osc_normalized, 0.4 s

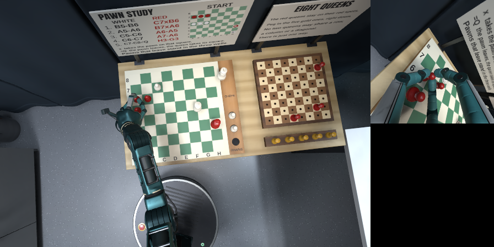R 576 308 41, 81 16 -56, 44 -80 41, 12, tips 0 -14 153, 12 7 152, -14 8 152. Base. Camera 419 56 1015, 12 3 -99, 26 -96 0

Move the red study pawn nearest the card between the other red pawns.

[-0.005, -0.001, -0.021, 0.000, 0.000, 0.000, 1.00, 0.000, 0.000, 0.000, 0.000, 0.000, 0.000, 0.000, 0.000, 0.000, 0.000, 0.000, 0.000]
